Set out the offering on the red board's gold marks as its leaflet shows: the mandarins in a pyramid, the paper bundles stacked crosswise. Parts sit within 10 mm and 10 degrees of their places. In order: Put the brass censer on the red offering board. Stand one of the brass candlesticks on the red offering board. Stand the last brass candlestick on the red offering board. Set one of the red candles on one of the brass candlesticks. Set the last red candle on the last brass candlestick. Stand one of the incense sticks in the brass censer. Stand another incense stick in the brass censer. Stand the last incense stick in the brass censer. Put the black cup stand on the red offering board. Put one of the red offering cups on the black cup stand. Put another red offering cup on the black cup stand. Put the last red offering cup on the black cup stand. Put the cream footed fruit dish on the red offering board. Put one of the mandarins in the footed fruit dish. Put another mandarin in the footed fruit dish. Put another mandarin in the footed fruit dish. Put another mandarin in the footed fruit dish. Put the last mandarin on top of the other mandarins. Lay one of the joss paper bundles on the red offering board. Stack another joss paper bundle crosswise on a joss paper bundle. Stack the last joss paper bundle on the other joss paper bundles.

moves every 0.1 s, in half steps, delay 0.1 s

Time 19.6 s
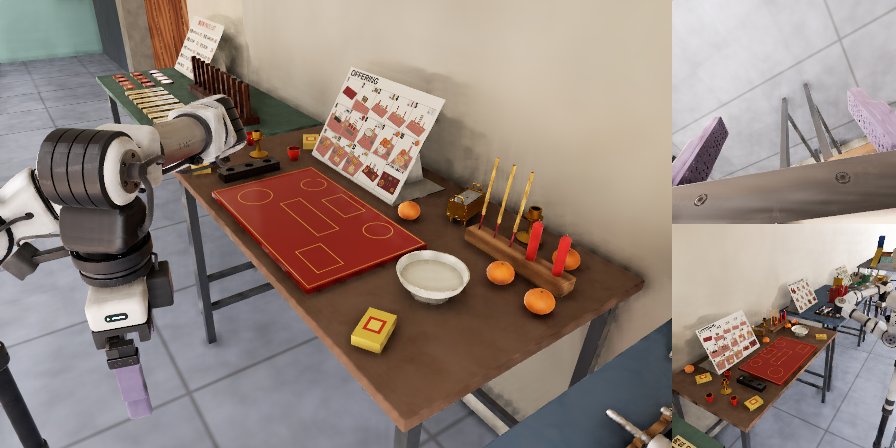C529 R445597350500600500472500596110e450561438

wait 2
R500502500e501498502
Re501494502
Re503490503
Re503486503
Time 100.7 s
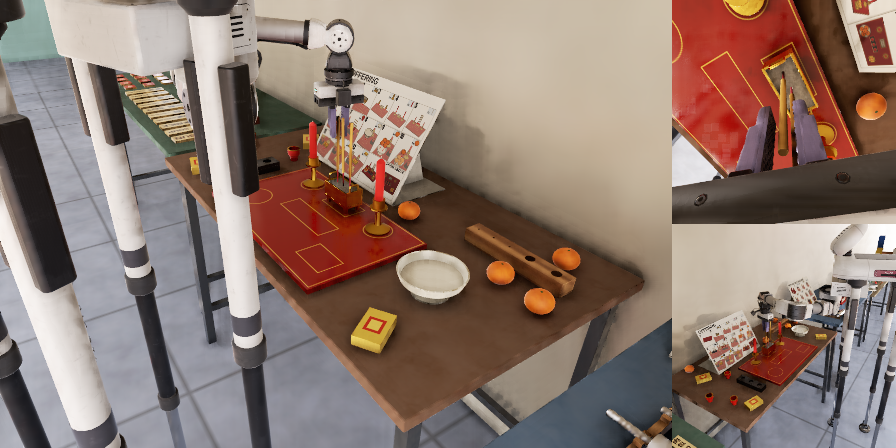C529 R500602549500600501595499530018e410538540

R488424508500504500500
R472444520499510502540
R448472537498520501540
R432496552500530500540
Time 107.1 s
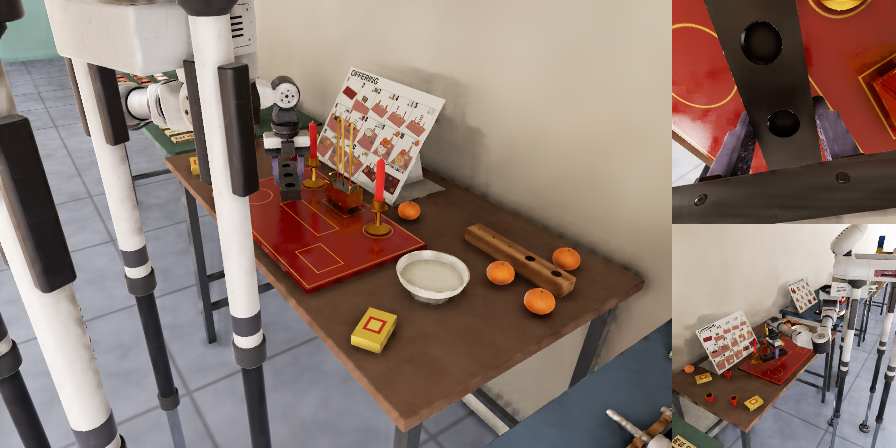C529 R469635547500600501598500518050e382576519

R540502441498462501500e523532514
R540506443498464501500
R539514445500466500500
R535522448500470500500
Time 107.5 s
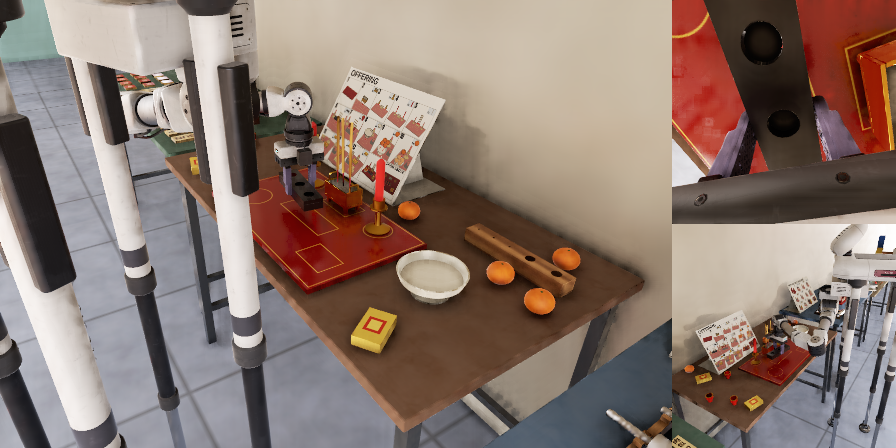C529 R477636534500600501590500544050e387581522

R522530467500480500500
R510534485
R503522497
hold
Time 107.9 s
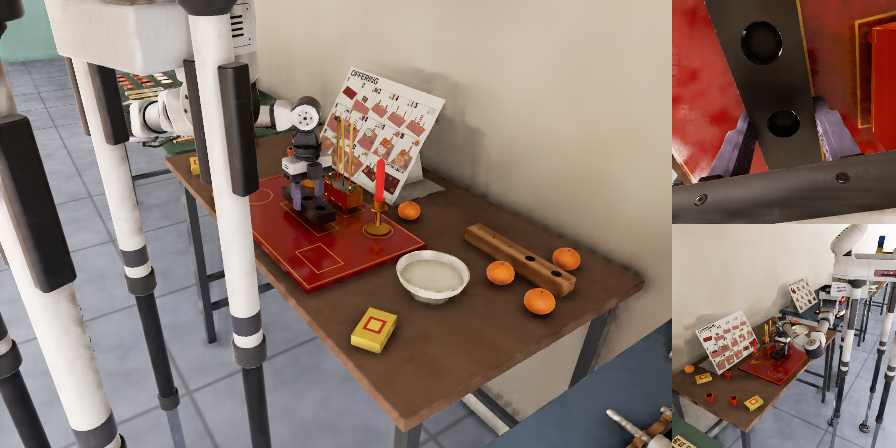C529 R481643528499600501584500554050e391587523

R500500500
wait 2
R500506500
R498514501
R498516501
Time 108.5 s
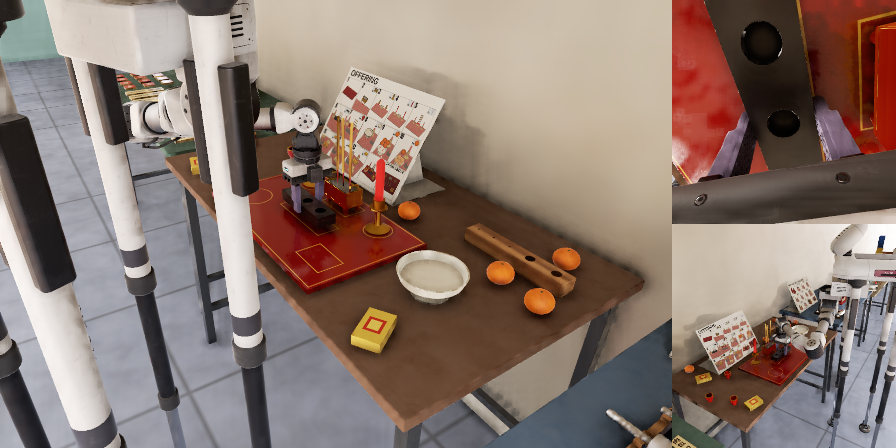C529 R481644528500600501584500554050e391588523

R500514500500498500518
R500510500
R500506500500500500500
hold
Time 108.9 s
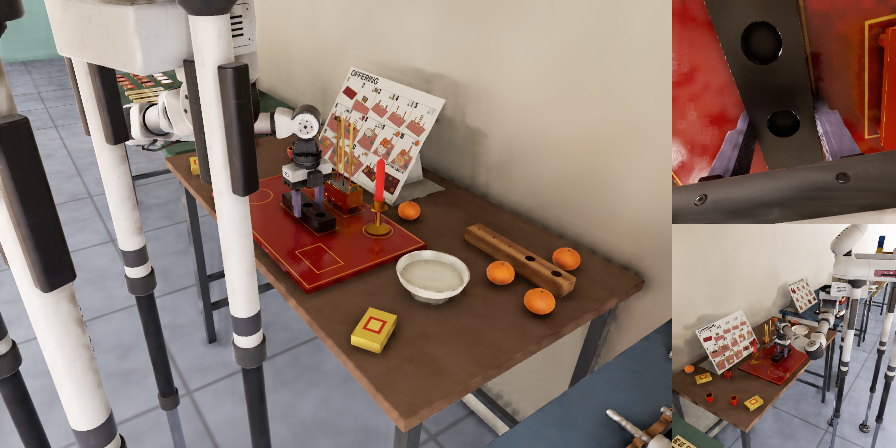C529 R481647528500600501584500554050e391589523

hold
hold
hold
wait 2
R500482500
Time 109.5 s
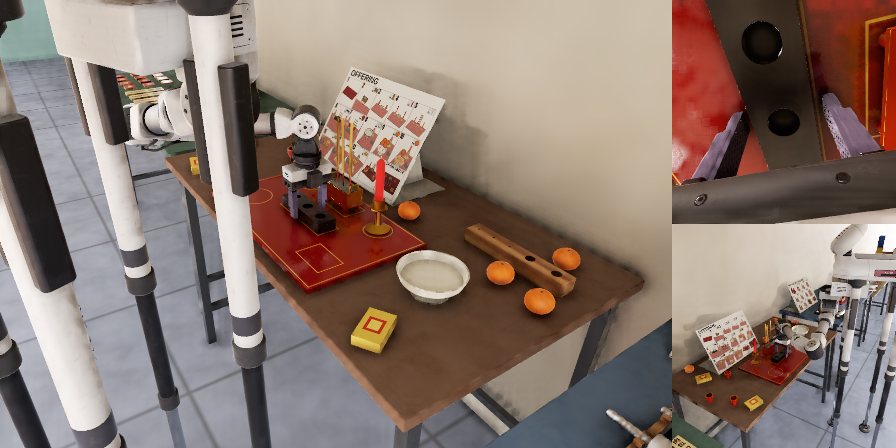C529 R481647528500600500584500554068e391589522

R499464502
R493452512
R485450527500500500496e487478499
R467458553e476476488
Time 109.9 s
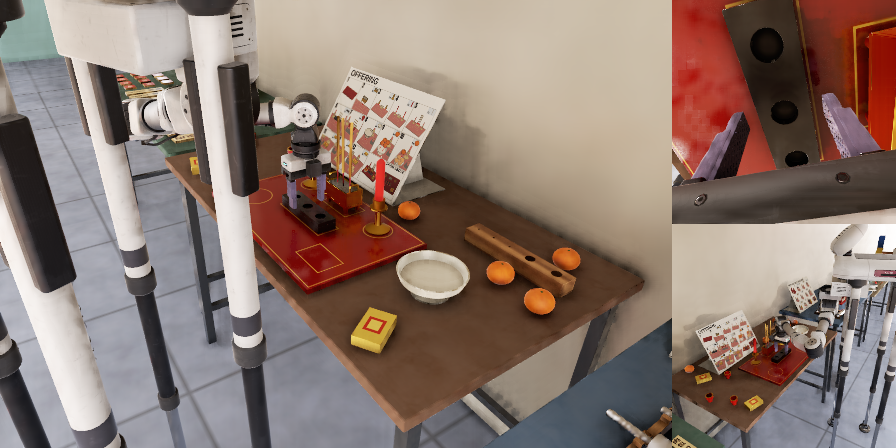C529 R480639530500600501584500554068e391586523

R452470574e469474480
R445482586e469474478
R444490590e476478482
R447494592e484482488
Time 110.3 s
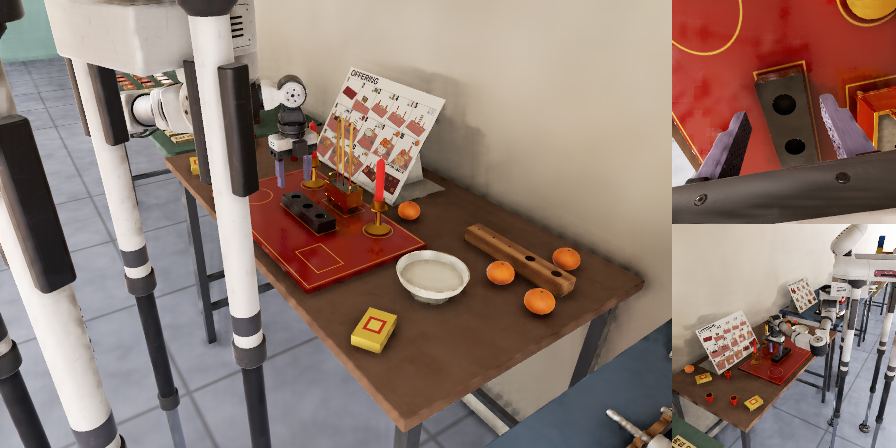C529 R470633546500600500584500554064e385581520

R450496595e493486496
R455496598
R464498600
R475498603
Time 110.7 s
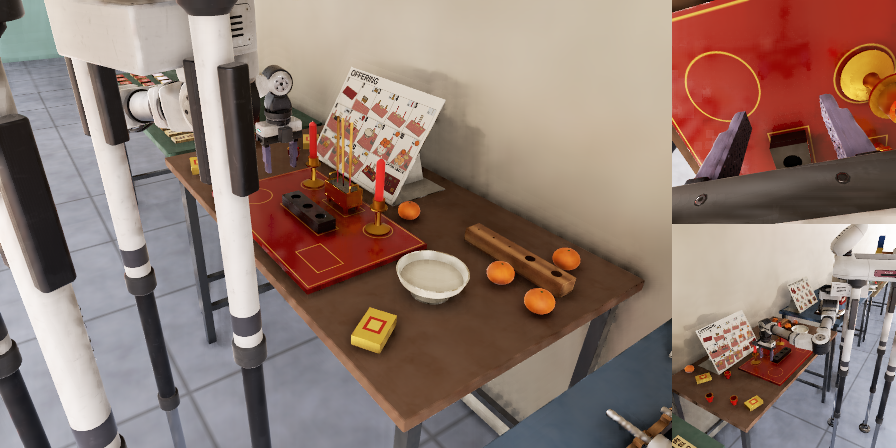C529 R461632566500600500584500554064e383577519

R484498604
R492498606
R501496608
R511498607
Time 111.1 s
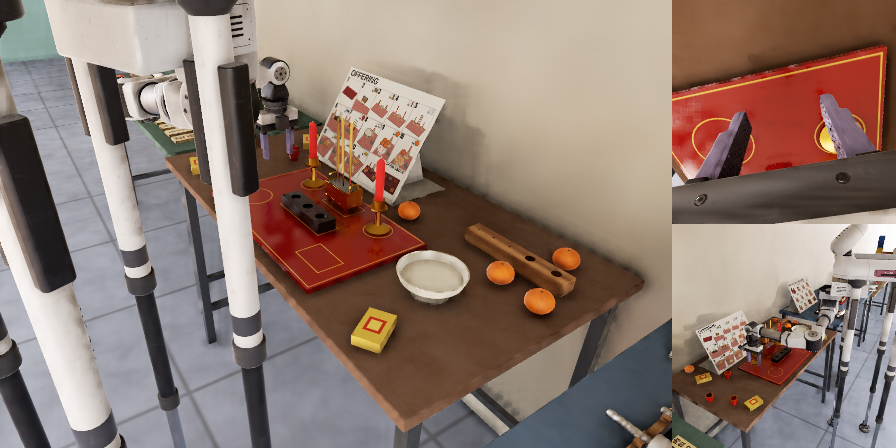C529 R458632588500600500584500554064e390574526

R520500607
R523502606
R525504603
R523516597
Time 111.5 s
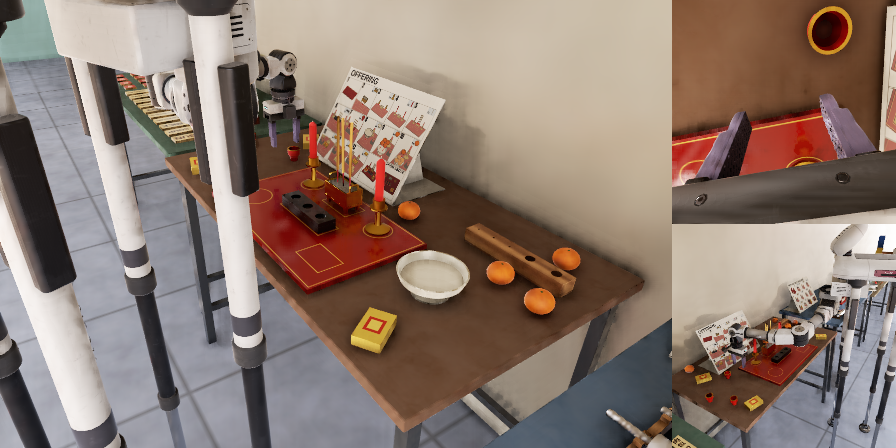C529 R461632610500600500584500554064e404572538

R522526585
R516532556
R508532527
R503522510
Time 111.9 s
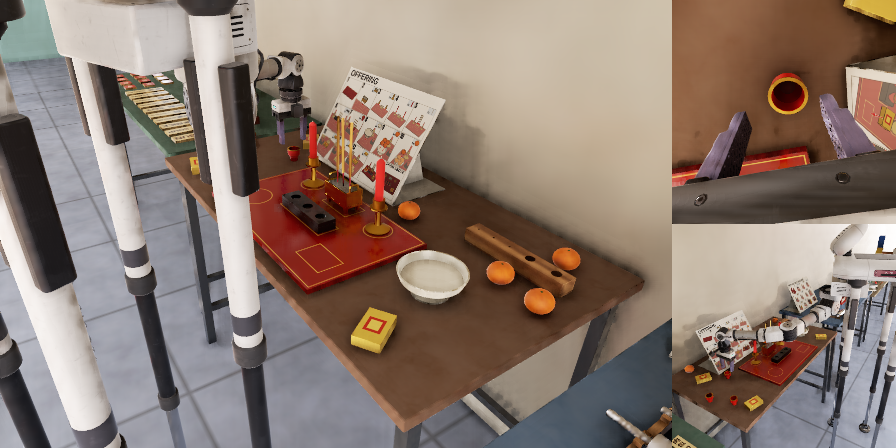C529 R465637625500600500584500554064e422571546

hold
R502502499
hold
hold
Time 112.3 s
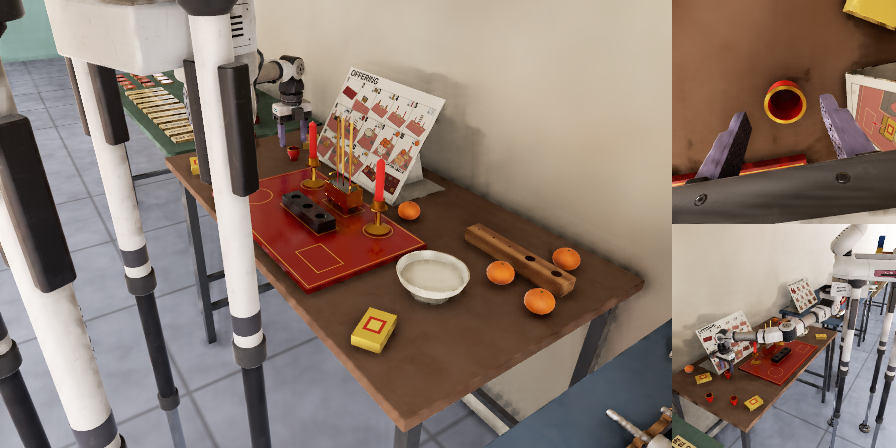C529 R465639626500600501584500554064e423572546

hold
R500518500
R500534500500500500460
R502542499500500500460
R500534500500500500460
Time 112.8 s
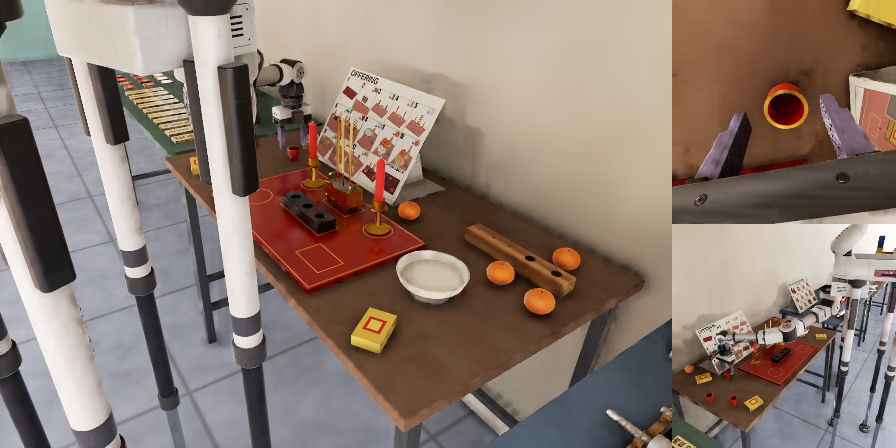C529 R465642626500600501584500554064e424574546

R500520500
hold
R500500500500500500460
R500500500500500500460
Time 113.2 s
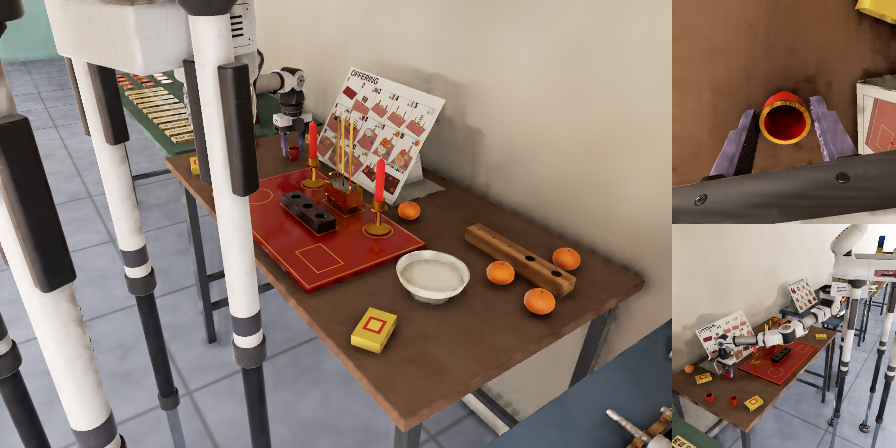C529 R465647626500600501584500554040e425576546

hold
hold
R500486500
R499468496
R493454483500504500500
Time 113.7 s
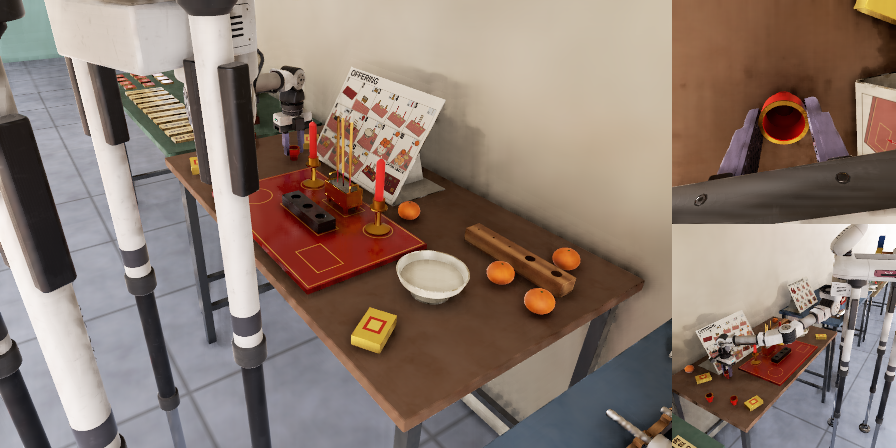C529 R465645626500600501584500554039e425576546

R485450463500508500500
R478456436498512499500
R470464415498514499500e406502454
R465474404498516501500e403504444
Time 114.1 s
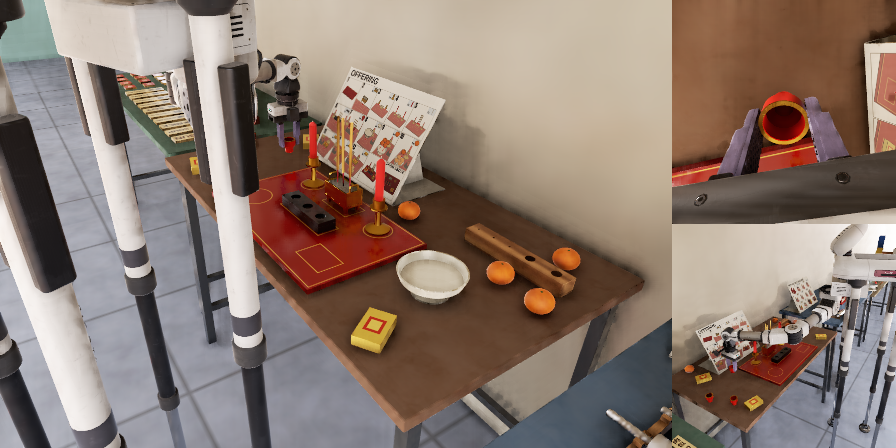C529 R462635616500600501587500549039e413572542

R465480400498518501500
R471484396498518501500
R478484394498518501500
R491484393498518501500
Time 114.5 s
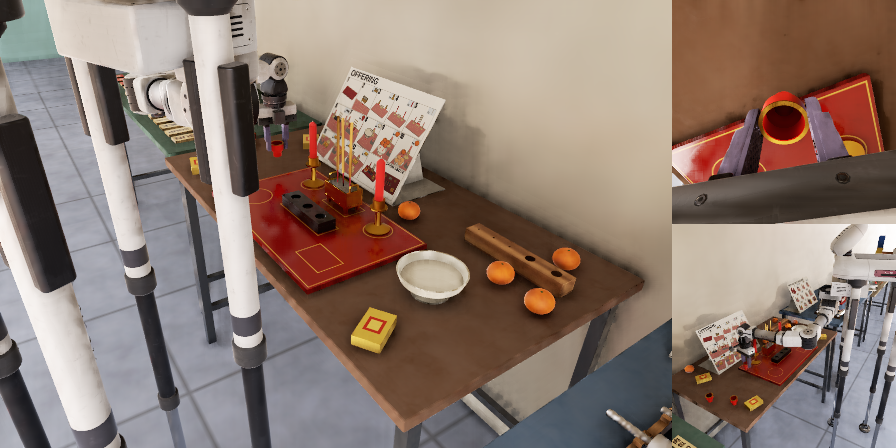C529 R455631595500600502593500537039e394572531

R503484393498518499500
R516486394498518499500
R527486397498518501500e475504472
R538486400498518501500e487508483
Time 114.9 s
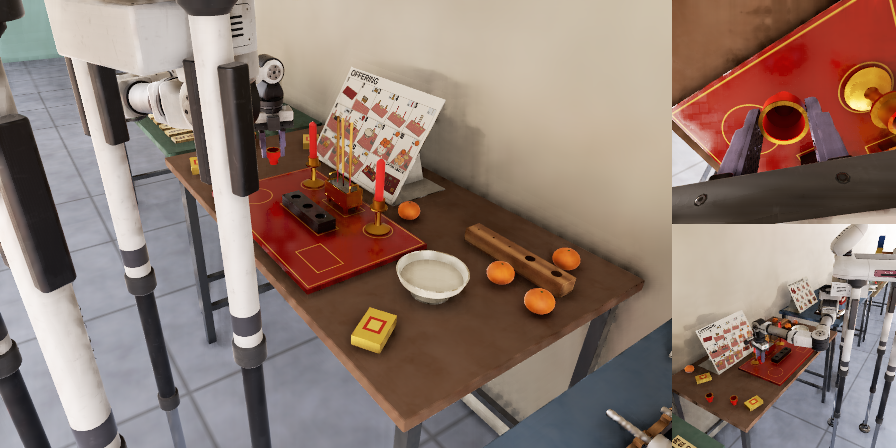C529 R456628573500600501597500525039e383572521

R548486403498518501500
R553490406498518501500
R555496408498518501500
R549510417499516498500
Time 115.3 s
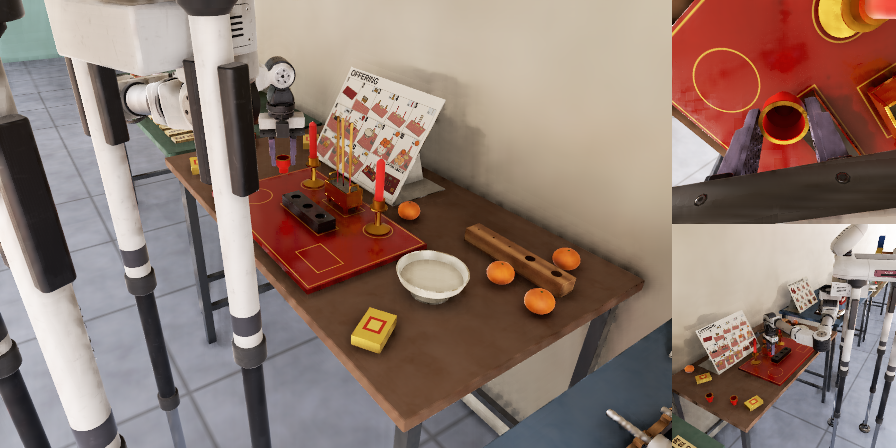C529 R466625553499600501599500512039e382573519

R540522435499512498500
R525532462
R510534485
R503524495
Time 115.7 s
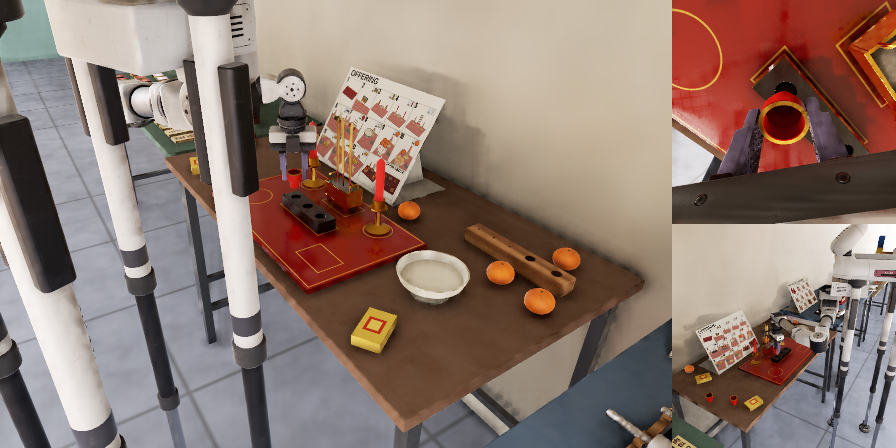C529 R472630541500600501600500505039e384575521

R499508498500502500500
hold
hold
R501510502
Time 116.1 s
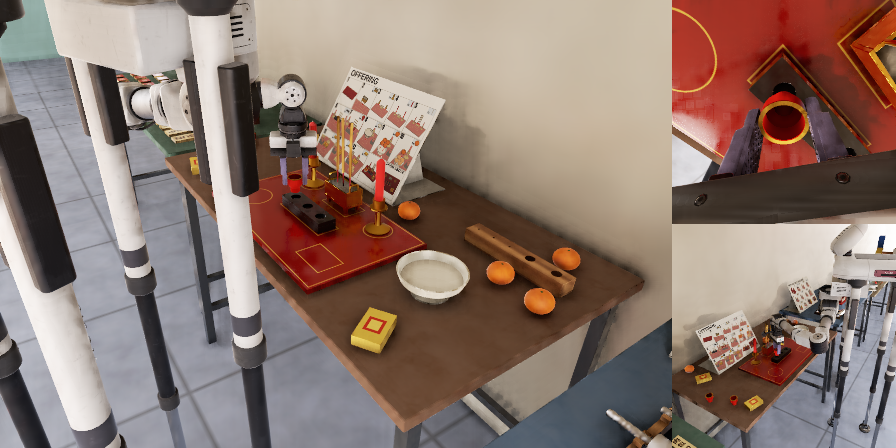C529 R473632541500600501600500504039e384576521

R501518504
R501520502
R500514500
R500514500
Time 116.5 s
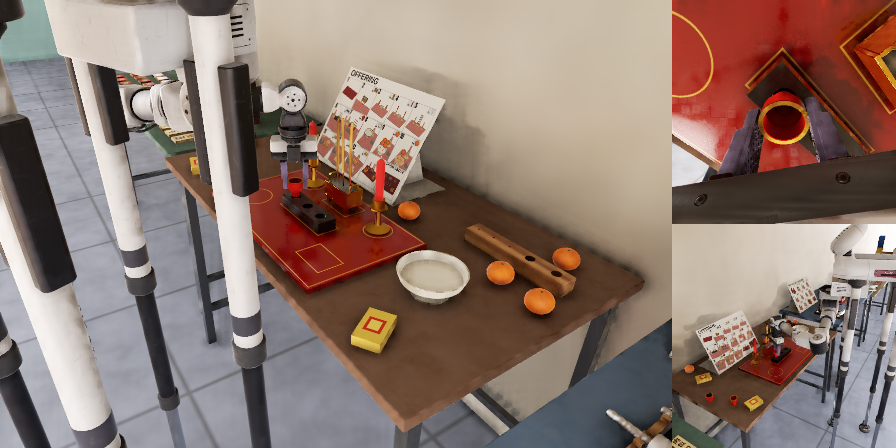C529 R473636541500600501600500504039e385577521

R500514500
R500514500
R500512500
R500508500
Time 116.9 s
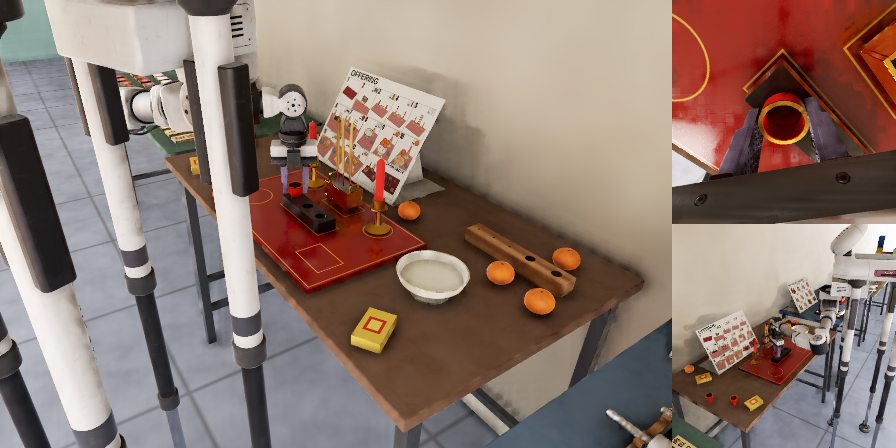C529 R473639541500600501600500504039e385579520

hold
hold
R500500500500500500514
hold
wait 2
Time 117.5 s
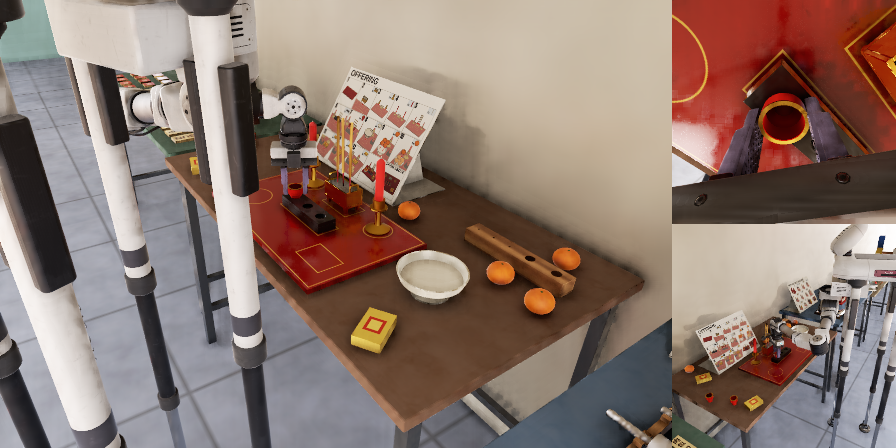C529 R473639541500600501600500504042e385579520

hold
hold
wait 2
R500486500e500500500
R500470500e503494503
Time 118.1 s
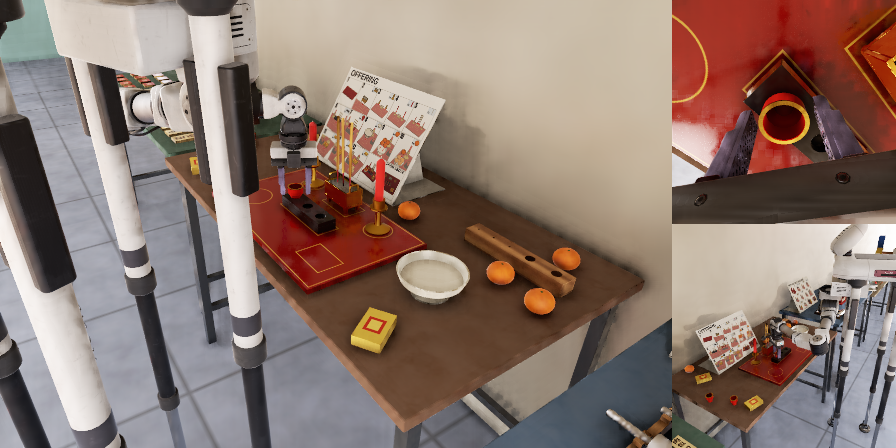C529 R473639541500600501600500504053e385579520

R500450500
R500438500500500500512
R500444500
R500460500
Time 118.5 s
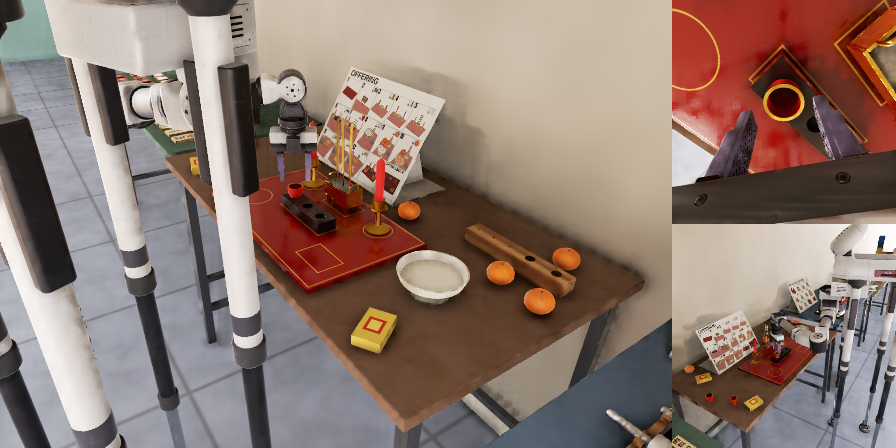C529 R473628541500600501600500504053e385576521

R500480500
hold
R500500500
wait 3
B500501500
B500504500
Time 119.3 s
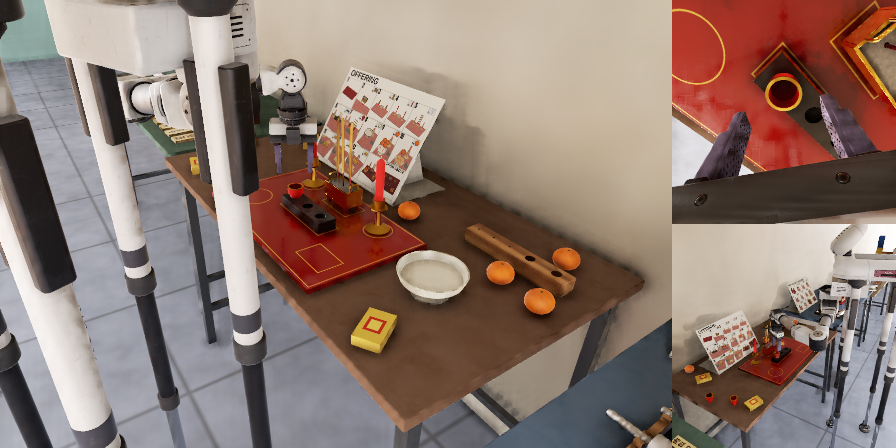C529 R473624541500600501600500504065e385573522

B501507500
B503511500
B504515499
B505519499
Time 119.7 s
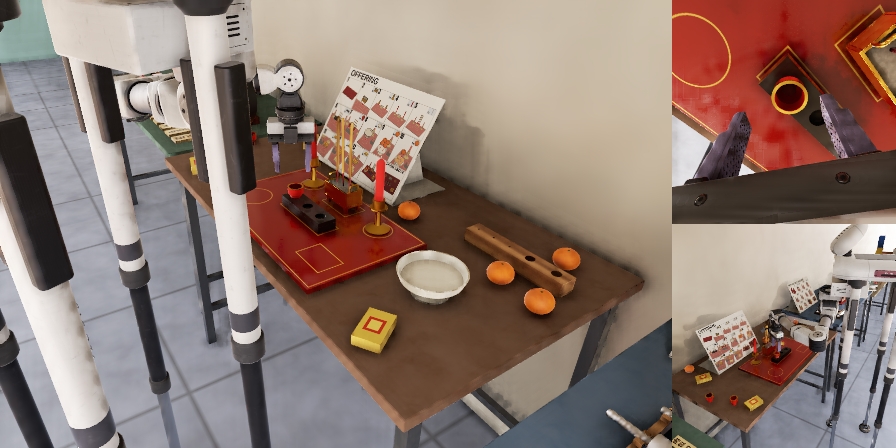C529 R471624543500600501600500504065e383573524

B505523499
B506526500
B507529500
B508532500
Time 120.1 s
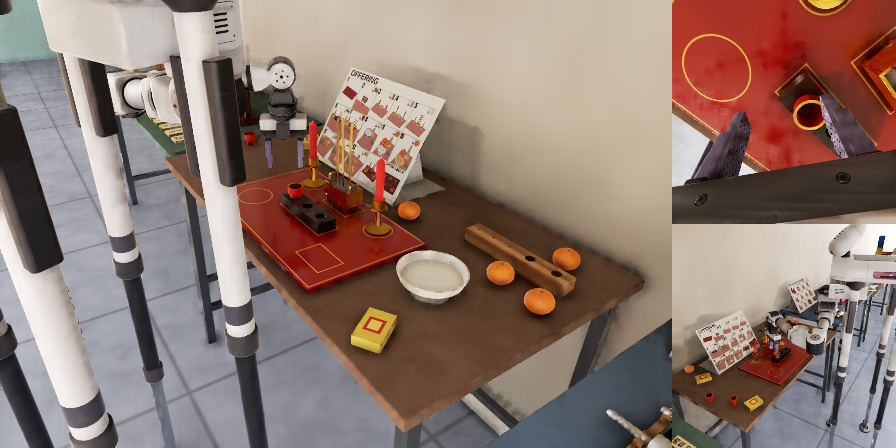C529 R465624550500600501600500504065e377573531

B508535499
B509537499
B509539499
B510541499
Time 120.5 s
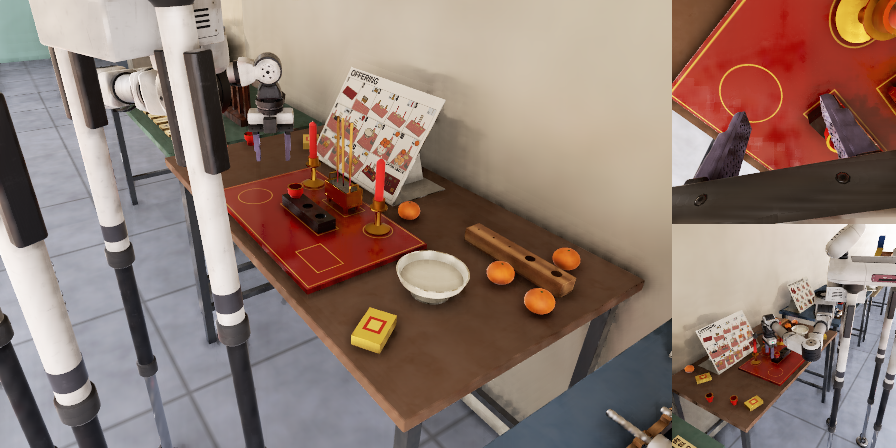C529 R456624561500600501600500504065e368573543

B510543499
B511545499
B511546499
B511546499
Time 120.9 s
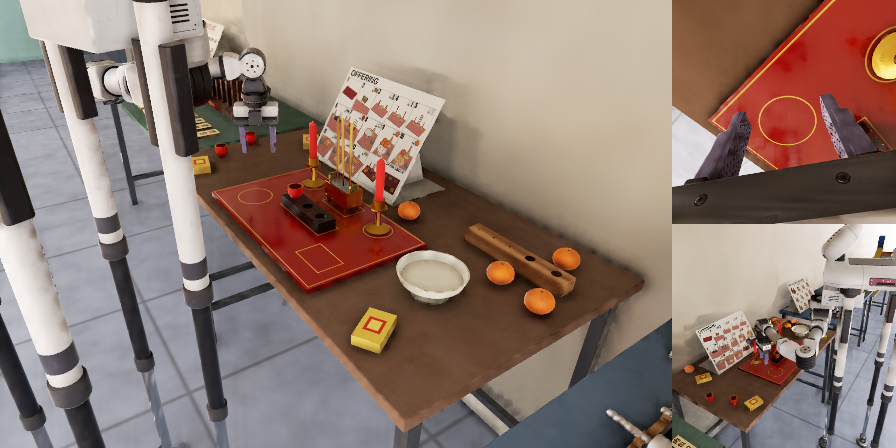C529 R445624576500600501600500504065e357573557

B511546499
B511546499
B511546499
B511545499
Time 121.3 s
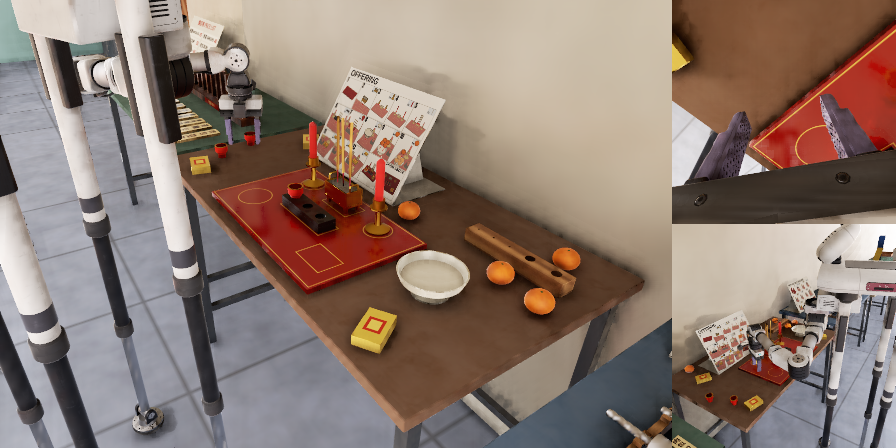C529 R433624591500600501600500503065e345573573

B510544499
B510542500
B510541500
B509539499
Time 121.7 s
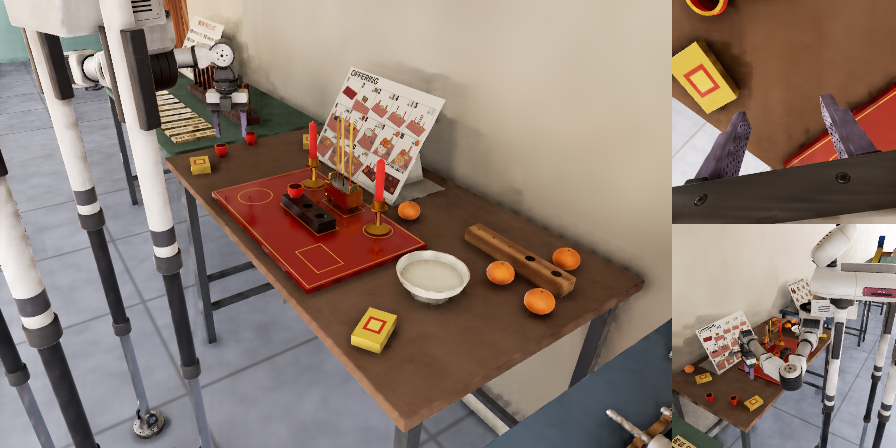C529 R421624606500600501600500503065e333573588

B509537499
B508534499
B508531499
B507528499
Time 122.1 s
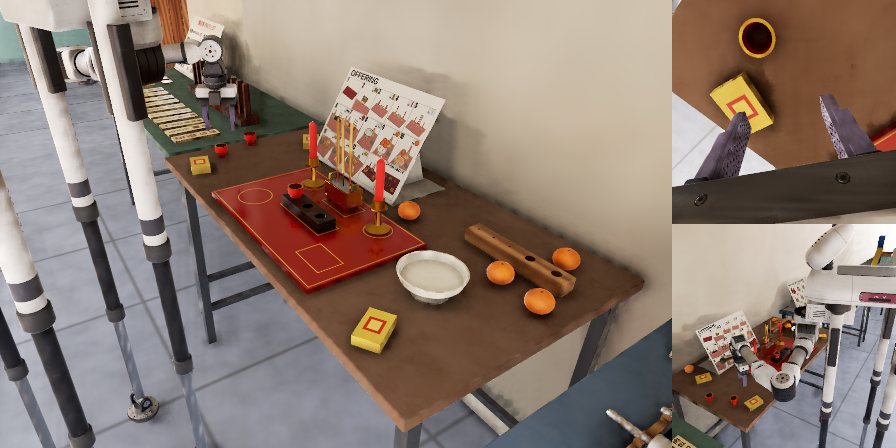C529 R411624618500600501600500503065e323573601

B506525500
B505522500
B504518500
B503514500
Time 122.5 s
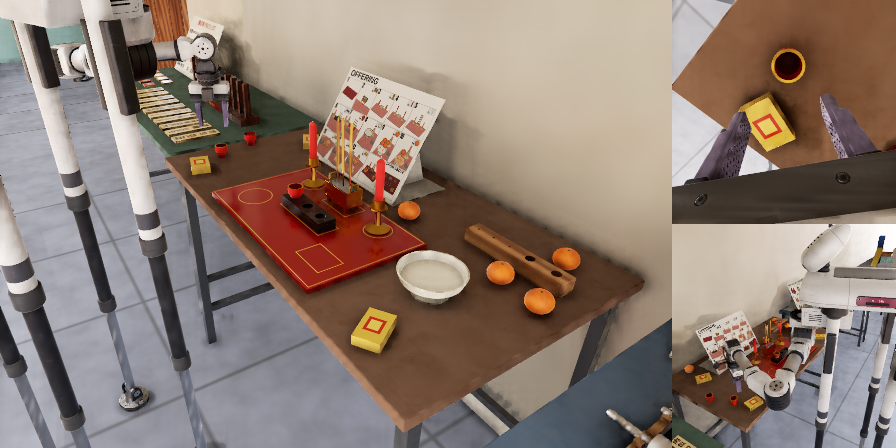C529 R404624627500600501600500503065e316573609

B502510500
B502507500
hold
hold
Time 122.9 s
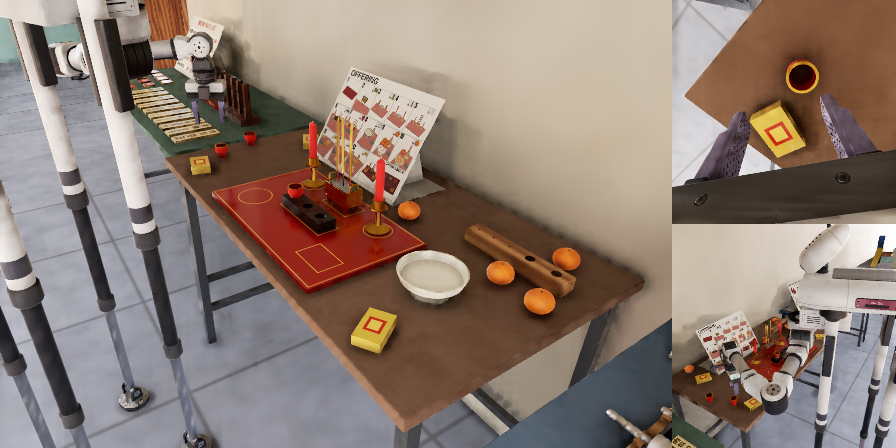C529 R401624631500600501600500503065e313573613

hold
hold
hold
R507506502500506500500
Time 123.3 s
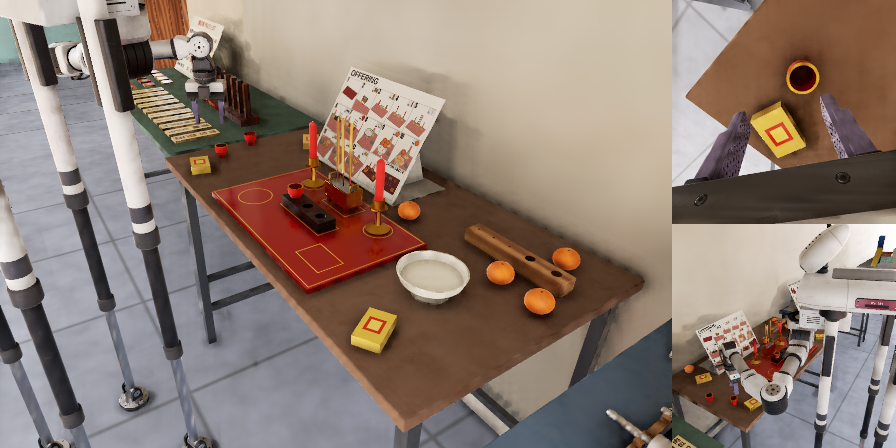C529 R401624631500600501600500503065e313573613

R515516502500514500500
R526542503500524500500
R530564504498530501500
R524564504498528501500
